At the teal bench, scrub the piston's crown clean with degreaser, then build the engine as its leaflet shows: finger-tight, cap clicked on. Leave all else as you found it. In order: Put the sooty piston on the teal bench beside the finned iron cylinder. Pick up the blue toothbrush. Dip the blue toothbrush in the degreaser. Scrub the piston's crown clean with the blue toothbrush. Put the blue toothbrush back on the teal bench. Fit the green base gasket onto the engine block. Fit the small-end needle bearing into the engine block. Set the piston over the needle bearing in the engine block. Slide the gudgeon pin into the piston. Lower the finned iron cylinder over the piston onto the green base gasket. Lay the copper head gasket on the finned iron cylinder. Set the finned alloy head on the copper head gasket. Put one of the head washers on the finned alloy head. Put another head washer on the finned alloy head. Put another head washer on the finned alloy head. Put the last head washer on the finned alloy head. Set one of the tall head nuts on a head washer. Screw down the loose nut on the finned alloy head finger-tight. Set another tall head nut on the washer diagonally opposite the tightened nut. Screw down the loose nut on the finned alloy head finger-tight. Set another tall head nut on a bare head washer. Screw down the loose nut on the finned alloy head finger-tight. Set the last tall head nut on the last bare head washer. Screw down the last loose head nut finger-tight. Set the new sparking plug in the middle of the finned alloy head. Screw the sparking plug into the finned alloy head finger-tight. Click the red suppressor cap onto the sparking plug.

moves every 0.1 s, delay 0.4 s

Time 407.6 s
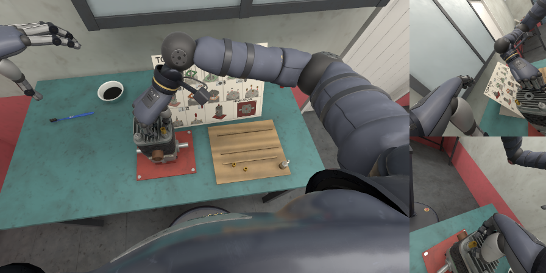C563 R468615317500600501421500439011t510527624i515563625m506543575r491540566l478539560e563579332 L419576332530591530437542435096t515523617i521384617m504383619r488382615l472386594e364570233 E484563

R520500521t497498501
R515500519t496495501
R502501509
R495501507
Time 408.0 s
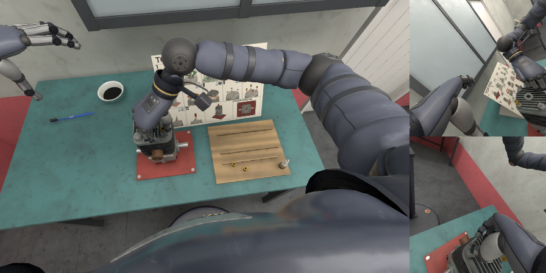C563 R468615313500600500421500439004t519534623i515563625m506543575r491540566l478539560e563580333 L419575332530591530437542435096t515523617i521384617m504383619r488382615l472386594e364570234 E484563

R494501509i500494499
R497500510i500493499
R501500510i501492499
R502500509i501492499
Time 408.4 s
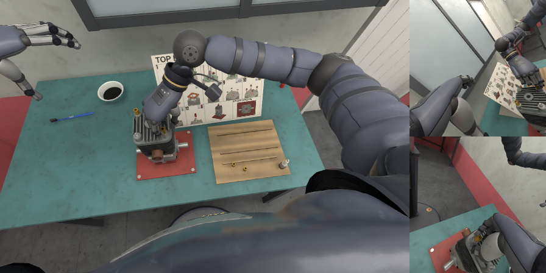C563 R472615319500600500421500439010t516531624i515568626m506543575r491540566l478539560e567579332 L419575332529591530437542435096t515523617i521384617m504383619r488382615l472386594e364570234 E484563

R500500505i501491498
R490500491
R481500479i501495499
R486500481i500498500
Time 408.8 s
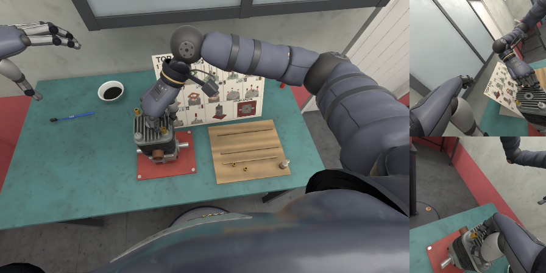C563 R471615322500600500421500439010t515530624i514568626m506543575r491540566l478539560e566579332 L419576332530591530437542435096t515523617i521384617m504383619r488382615l472386594e365570233 E484563

R498500490i500502501
R505500493i499505501
R506500492
R504500490t505505499
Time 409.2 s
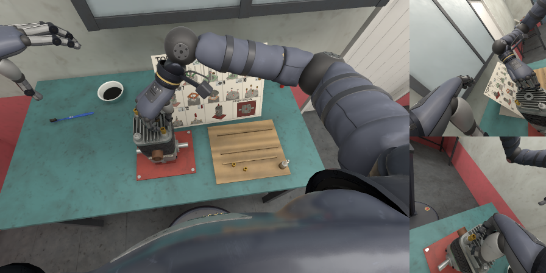C563 R467616320500600500421500439006t515530624i516559624m506543575r491540566l478539560e562579332 L419576332529591530437542435096t515523617i521384617m504383619r488382615l472386594e364570233 E484563

R501500489
R499500489t506508499
R500500493t504510499
R510500507t501509499
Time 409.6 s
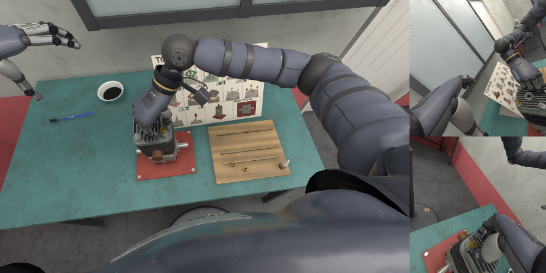C563 R468616317500600501421500439012t511526625i515562625m506543575r491540566l478539560e562580332 L419576332530591530437542435096t515523617i521384617m504383619r488382615l472386594e364570233 E484563

R519500521t499502500
R514500519t498497500
R502500510t498496500
R495500507t498497500
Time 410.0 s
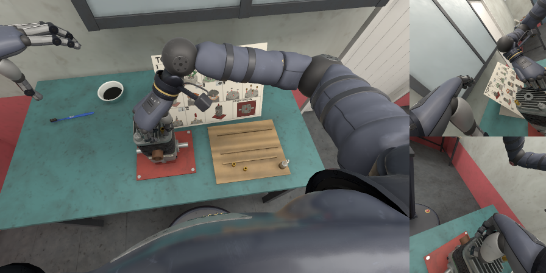C563 R468616313500600500421500439008t518531624i515563625m506543575r491540566l478539560e563580332 L419575332530591530437542435096t515523617i521384617m504383619r488382615l472386594e364570234 E484563

R494500509i500494499e495495503
R497500510i500493498
R501500510
R502501508i501492498
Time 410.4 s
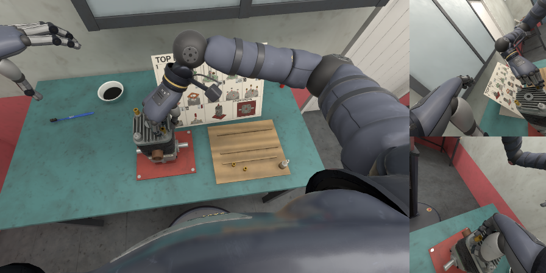C563 R472616319500600500421500438010t516531624i515569626m506543575r491540566l478539560e567580332 L419575332529591530437542435096t515523617i521384617m504383619r488382615l472386594e364570234 E484563

R500501505i501492498
R490500491i501493498
R481500479
R486500481i500498500
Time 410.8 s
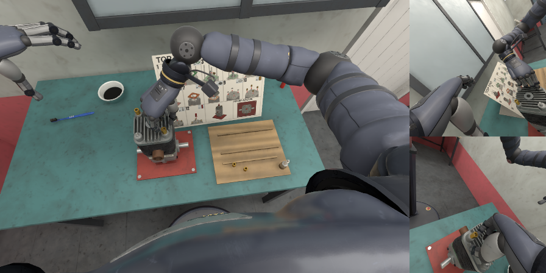C563 R471616322500600500421500439010t515530624i515567626m506543575r491540566l478539560e566578332 L419576332530591530437542435096t515523617i521384617m504383619r488382615l472386594e365570233 E484563

R499500490i499502501
R505500493i499504502
R506500492t503504500
R503500490t506505500
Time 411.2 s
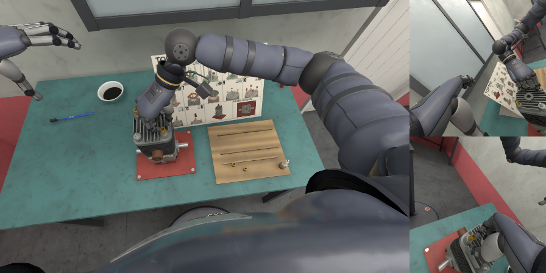C563 R467616320500600500421500439007t515530624i516560624m506543575r491540566l478539560e562579333 L419576332529591530437542435096t515523617i521384617m504383619r488382615l472386594e364570233 E484563

R501500489i500501500
R499500490t506509499
R500499494t503510498
R510499508t501508498
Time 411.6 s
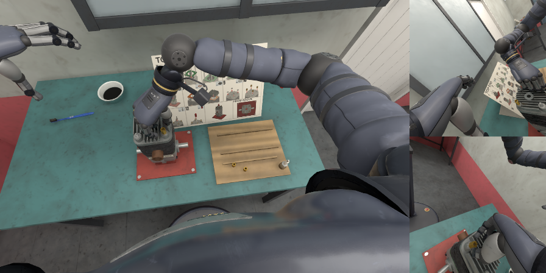C563 R468616316500600501421500439012t511526625i515563626m506543575r491540566l478539560e562580332 L419576332530591530437542435096t515523617i521384617m504383619r488382615l472386594e364570233 E484563

R520500521t499501500
R514500519t498497501
R502500509t497496501
R495501507
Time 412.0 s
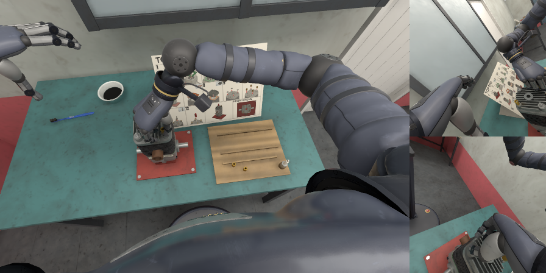C563 R468616313500600500421500439007t518531624i515563626m506543575r491540566l478539560e563580332 L419576332530591530437542435096t515523617i521384617m504383619r488382615l472386594e364570234 E484563

R494501509i500494499
R497500510i500493498
R500500510i500492498
R502500509i501491498
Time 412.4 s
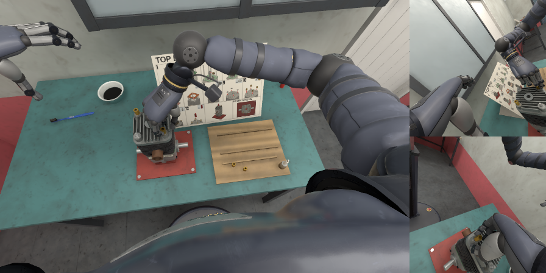C563 R472616319500600500421500439010t516531625i515569626m506543575r491540566l478539560e567579332 L419575332529591530437542435096t515523617i521384617m504383619r488382615l472386594e364570234 E484563

R501500504
R490500491i501493498
R480500479
R486500481
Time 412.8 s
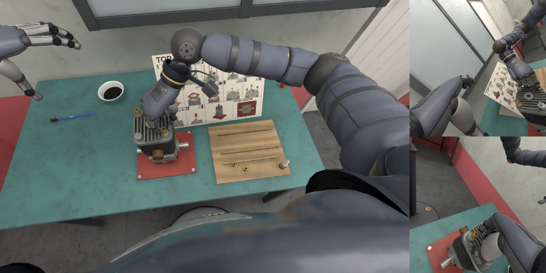C563 R471616322500600500421500439010t515530625i515567626m506543575r491540566l478539560e566579332 L419576332530591530437542435096t515523617i521384617m504383619r488382615l472386594e365570233 E484563

R499500490i499502501
R505500493i499504501
R506500492t503504499i499504501e505497501
R504500490t506504499e503498501
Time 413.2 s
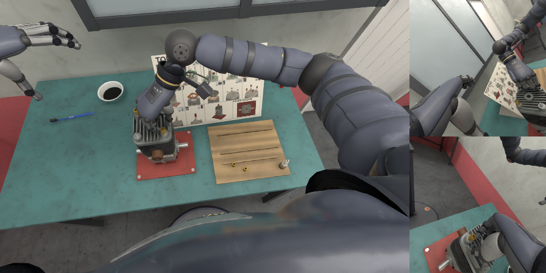C563 R467616320500600500421500439006t515530625i516559624m506543575r491540566l478539560e562580332 L419576332529591530437542435096t515523617i521384617m504383619r488382615l472386594e364570233 E484563

R501500489t507506499
R498500489t506508498
R500500493t503510498
R510500508
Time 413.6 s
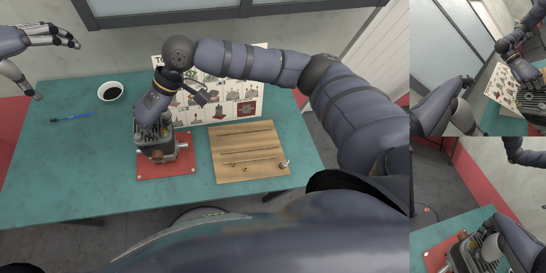C563 R468616316500600501421500439012t511526625i515562625m506543575r491540566l478539560e563579332 L419576332530591530437542435096t515523617i521384617m504383619r488382615l472386594e364570233 E484563

R520500521t498501500
R514500519t497497501
R502500509
hold
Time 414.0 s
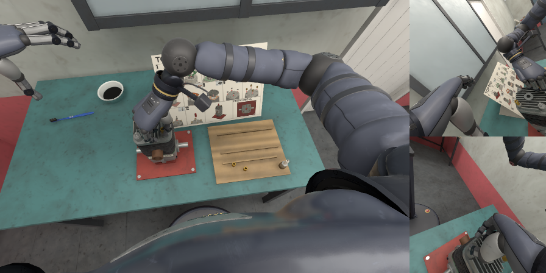C563 R468616313500600500421500439007t518531624i515563625m506543575r491540566l478539560e563579333 L419575332530591530437542435096t515523617i521384617m504383619r488382615l472386594e364570234 E484563

Ri500494499
Ri501494499
R500500502i501493499
hold
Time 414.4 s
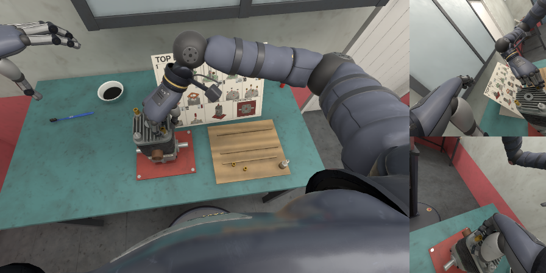C563 R472616319500600500421500439010t516531624i515568626m506543575r491540566l478539560e567579332 L419575332529591530437542435096t515523617i521384617m504383619r488382615l472386594e364570234 E484563

R499500505i500492498
R497501508i500491498
R498501510
R500500511i501490498
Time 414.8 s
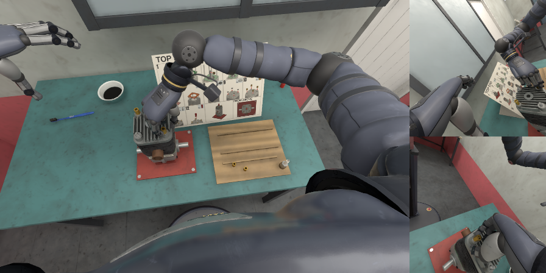C563 R472616319500600500421500438010t515530624i515568626m506543575r491540566l478539560e567579332 L419575332530591530437542435096t515523617i521384617m504383619r488382615l472386594e364570234 E484563

R502500510i501489498
R501500505
R491500491i501492498
R481500479i500496498
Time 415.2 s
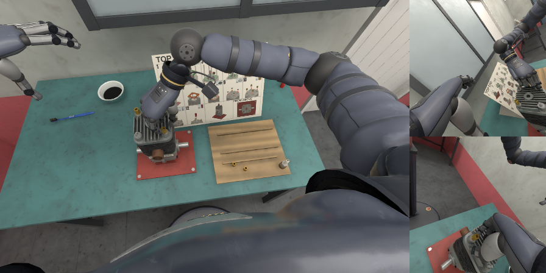C563 R471616321500600500421500438010t515530624i515568626m506543575r491540566l478539560e566579333 L419575332530591530437542435096t515523617i521384617m504383619r488382615l472386594e365570234 E484563

R486500480i500500499
R498500489i499503501
R505500493i499507502
R506500492
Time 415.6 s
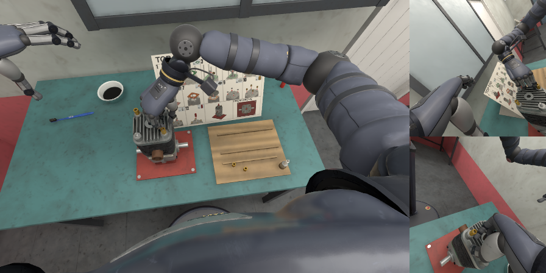C563 R470616322500600500421500439005t515530624i516557624m506543575r491540566l478539560e564579332 L419575332529591530437542435096t515523617i521384617m504383619r488382615l472386594e364570233 E484563

R503500490t505504500i499505501
R500500489t506505499
R498500489t506508499
R498500492t503509498
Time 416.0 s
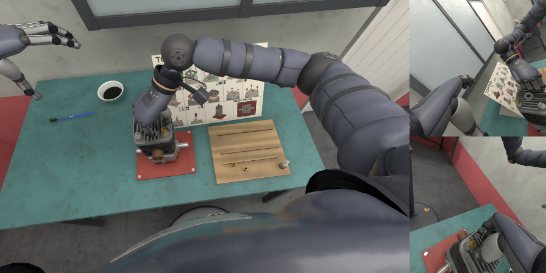C563 R467616317500600501421501439009t511527625i516559624m506543575r491540566l478539560e562579332 L419575332530591530437542435096t515523617i521384617m504383619r488382615l472386594e364570233 E484563

R503499499t500508498
R509500507t498501500
R507500513t498497501
R501500515
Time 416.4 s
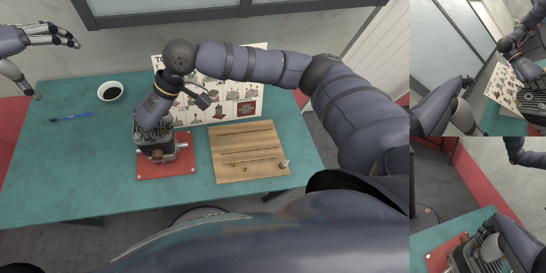C563 R468616314500600500421500439012t517526625i515563625m506543575r491540566l478539560e563580332 L419575332529591530437542435096t515523617i521384617m504383619r488382615l472386594e364570233 E484563

R498499510t499498500
Rt499499500
hold
hold
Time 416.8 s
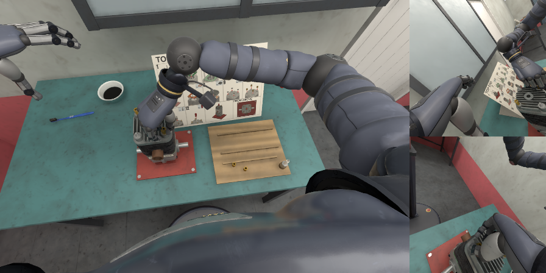C563 R470616316500600500421500439006t516532624i515563625m506543575r491540566l478539560e565580332 L419575332530591530437542435096t515523617i521384617m504383619r488382615l472386594e364570233 E484563

hold
hold
R505499502
R509498505
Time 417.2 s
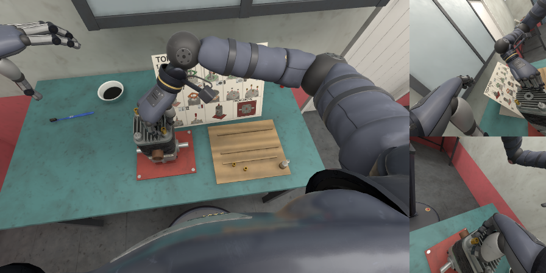C563 R470616318500600500421500439009t515530624i515563625m506543575r491540566l478539560e565580332 L419575332530591530437542435096t515523617i521384617m504383619r488382615l472386594e364570233 E484563

R506498506
R501499508
R499500509i501494499
R500500510i501492498
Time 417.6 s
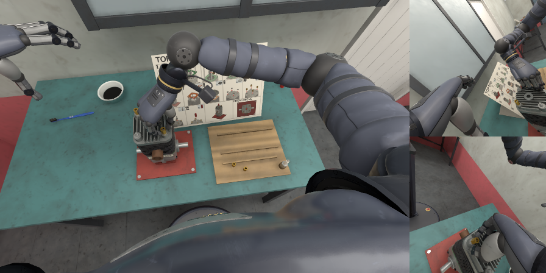C563 R470616319500600500421500439009t515530624i515564625m506543575r491540566l478539560e565579332 L419575332530591530437542435096t515523617i521384617m504383619r488382615l472386594e364570233 E484563

R501500509i501491498e500495502
R500500505i501491498
R491500492i501492498
R482500480
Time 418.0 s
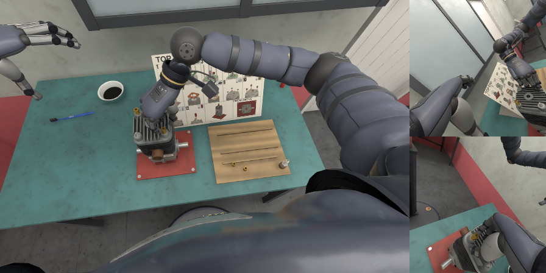C563 R471615321500600500421500439012t515530624i514569626m506543575r491540566l478539560e566579332 L419575332530591530437542435096t515523617i521384617m504383619r488382615l472386594e364570234 E484563

R487500481
R498500489i500502501
R504500493i499504501
R505500492t503506499
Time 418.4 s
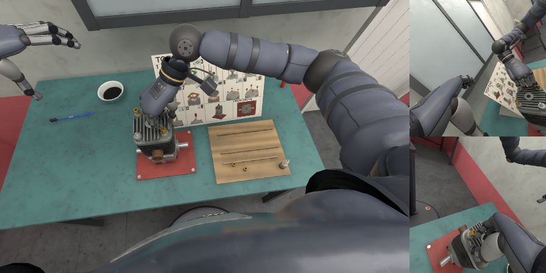C563 R469616322500600500421500439007t515529624i516561624m506543575r491540566l478539560e564578333 L419575332529591530437542435096t515523617i521384617m504383619r488382615l472386594e364570233 E484563

R503500491t503507499
R500500490t504508499
R498499490t505509498
R499499490t505511498
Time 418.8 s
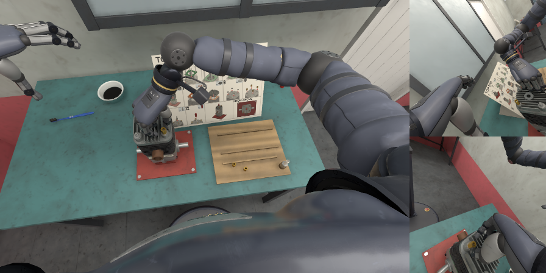C563 R467616317500600501421501439012t512525625i516562625m506543575r491540566l478539560e562579333 L419575332530591530437542435096t515523617i521384617m504383619r488382615l472386594e364570233 E484563

R503500497t503513497
R508501506t500506499
R506500513t498498501
R501500515t498495501
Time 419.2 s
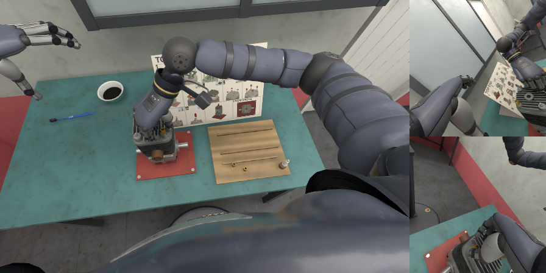C563 R468616314500600501421501439015t515523625i515563625m506543575r491540566l478539560e563579332 L419575332529591530437542435096t515523617i521384617m504383619r488382615l472386594e364570233 E484563

R499499510t498495501
Rt498497500
R499500500
hold
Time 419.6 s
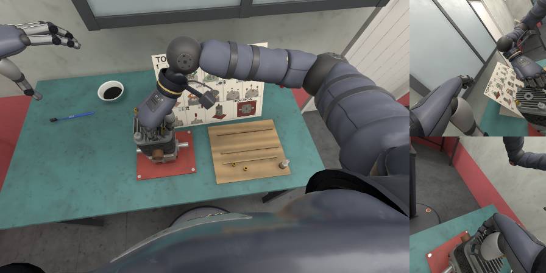C563 R470616316500600500421500439003t517535623i515563625m506543575r491540566l478539560e565579332 L419575332530591530437542435096t515523617i521384617m504383619r488382615l472386594e364570234 E484563

R501500500500501500500
R501500500499505500500
R500501501499511500500
R500501501500514500500
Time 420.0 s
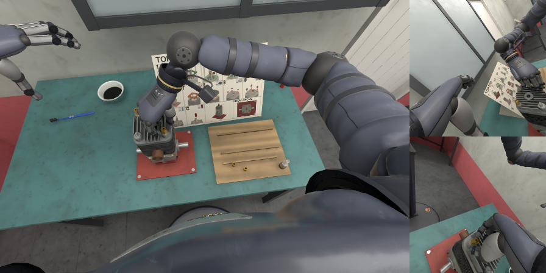C563 R470616318500600500421500439008t515530624i515563625m506543575r491540566l478539560e565579332 L419575332530591530437542435096t515523617i521384617m504383619r488382615l472386594e364570234 E484563

R500501500500514500500
R500501500500509500500
hold
hold
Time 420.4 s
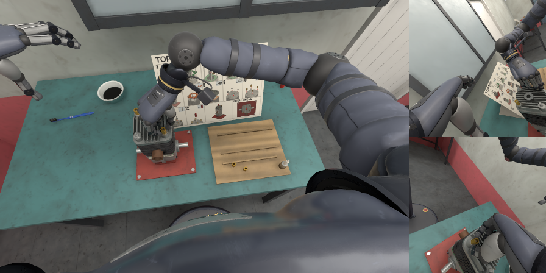C563 R470616318500600499416500445009t515529624i515563625m506543575r491540566l478539560e566579332 L419575332530591530437542435096t515523617i521384617m504383619r488382615l472386594e364570233 E484563

hold
Rt500505500i500497500
hold
Ri500497500
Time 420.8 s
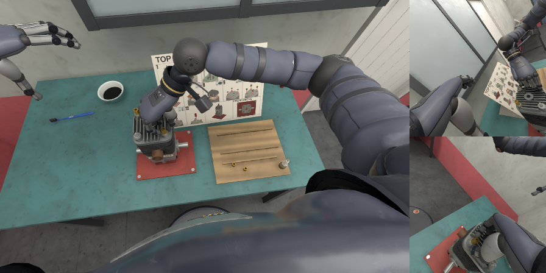C563 R470616319500600499410500457009t515529624i515563625m506543575r491540566l478539560e568580331 L419575332530591530437542435096t515523617i521384617m504383619r488382615l472386594e364570233 E484563

Rt500504500i500497500
Ri500496500
Rt501504499i501496499m500500499
Rt502515494i503485494m500500497r500501498l501501498
Rt503526488i505476488r500500497
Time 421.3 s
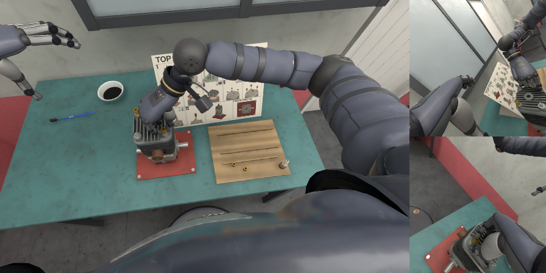C563 R470616319500600499410500457003t515534624i516560625m506543575r491540566l478539560e568580331 L419575332530591530437542435096t515523617i521384617m504383619r488382615l472386594e364570233 E484563

Rt503528487i505473487m500500497l501500497
Rt503528487i505473487m500500497r500500497l500500498
R500499500500508500500m500500497r500500497l500500498
R500499500500523500500t504528487m500500497r500500497l500500498
R500499500500534500500m500500497r500500497l500501498
R500499500501537500500
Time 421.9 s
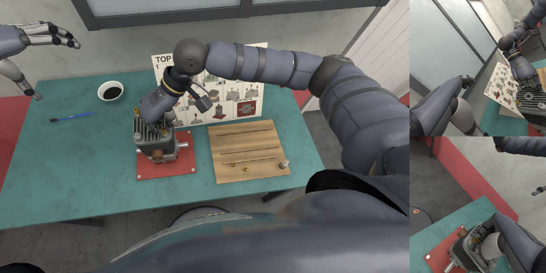C563 R470616319500600499410500457000t515536623i516558625m506543572r491540563l479540557e568580331 L419575332530591530437542435096t515523617i521384617m504383619r488382615l472386594e364570233 E484563

R500499500501538500500m500500497r499501498l500501498
R500500501500538500500
R500499501500538500500t509528488m500500497r500501498l500501498
R500499501500538500500
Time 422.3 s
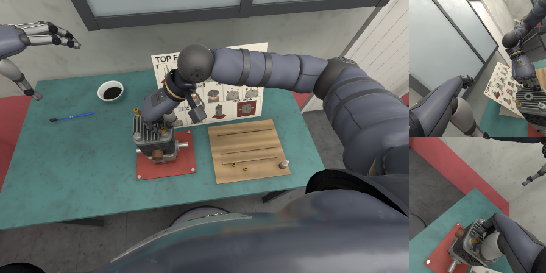C563 R470616319500600499401500484000t513536623i517558625m506544568r491540560l479540555e571581330 L419575332530591530437542435096t515523617i521384617m504383619r488382615l472386594e364570234 E484563

R500499501500538500500t512528487m500501498r500501499l500501498
R501499501500538500500e469514496
R501499501501530500500
R501499501501515499500t513529487r499502499
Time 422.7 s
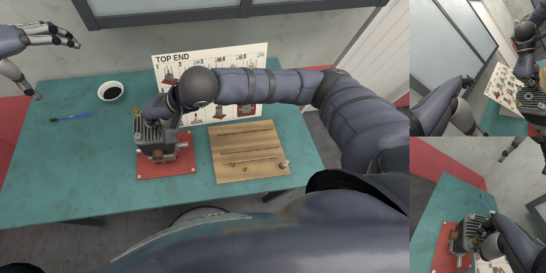C563 R470616318500600499408500538000t510537623i517557625m506544565r490541558l478541552e569587328 L419575332530591530437542435096t515523617i521384617m504383619r488382615l472386594e364570234 E484563

hold
hold
R501500500500500500500t515529486i503475487
hold
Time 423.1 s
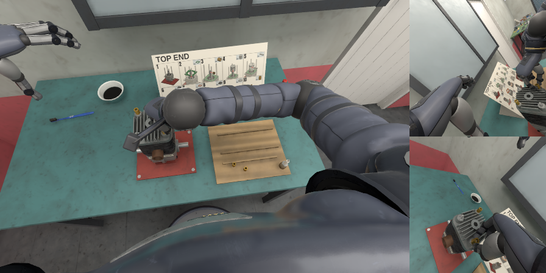C563 R470616318499600499439500579000t510536623i518557625m506545563r490541556l478542551e558593325 L419575332530591530437542435096t515523617i521384617m504383619r488382615l472386594e364570234 E484563

hold
Rt516529486
hold
hold
Rt517529486
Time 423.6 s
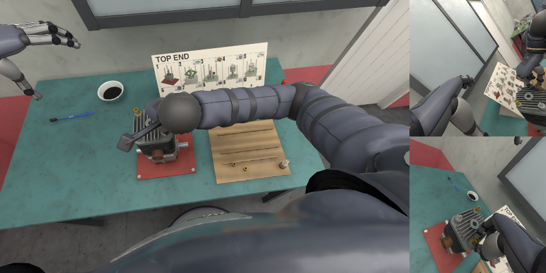C563 R470616318500600500442500581000t510536623i518557625m506545563r490543556l478542551e557593325 L419575332530591530437542435096t515523617i521384617m504383619r488382615l472386594e364570234 E484563

hold
Rt515528487i503476488
Rt508514495i500488495
Rt499500500i501500500
